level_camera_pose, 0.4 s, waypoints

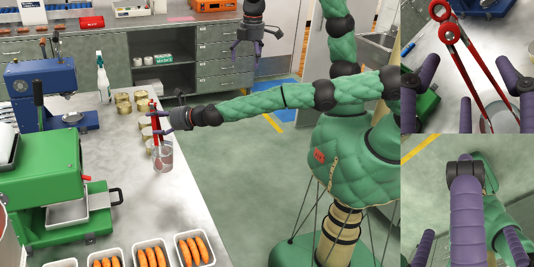R 177 478 1222, 0 100 0, -29 0 96, 102. L -164 666 1135, -87 31 38, 39 -1 92, 70. Camera 875, 0 54 84, 100 0 0
R544619555500600500471500596102 L459667534413531538539499592070

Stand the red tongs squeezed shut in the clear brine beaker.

L474661527
